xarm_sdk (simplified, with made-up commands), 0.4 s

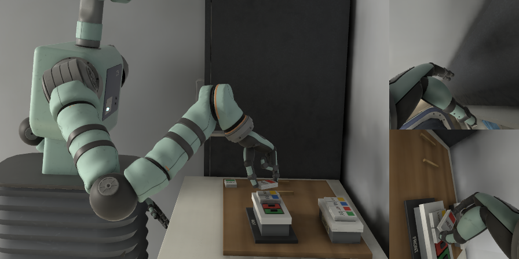R 492 -279 958, 19 -28 -94, 83 55 0, 26, tips 12 12 105, 13 63 105, 6 38 53. L 200 215 674, 63 -58 -51, -28 -79 54, 81, tips 13 10 103, 18 -89 104, 3 -89 105. Base. Camera 417 -1433 1301, -7 98 -20, 100 7 0
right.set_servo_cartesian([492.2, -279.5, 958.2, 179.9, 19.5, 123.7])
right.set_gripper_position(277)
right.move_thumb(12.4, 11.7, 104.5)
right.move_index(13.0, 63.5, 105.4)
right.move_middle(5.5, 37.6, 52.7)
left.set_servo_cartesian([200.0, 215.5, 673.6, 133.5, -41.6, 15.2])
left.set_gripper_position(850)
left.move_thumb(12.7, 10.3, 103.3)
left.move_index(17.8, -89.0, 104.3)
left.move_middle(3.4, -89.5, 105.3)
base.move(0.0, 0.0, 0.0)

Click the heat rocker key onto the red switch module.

right.set_servo_cartesian([500.6, -322.6, 953.0, 179.8, 20.1, 97.3])
right.set_gripper_position(114)
right.move_thumb(14.0, 32.0, 101.0)
right.move_index(15.2, 44.3, 100.9)
right.move_middle(5.6, 37.4, 52.9)
left.set_servo_cartesian([199.9, 215.6, 673.3, 133.5, -41.7, 15.2])
base.move(-0.1, -0.1, 0.0)
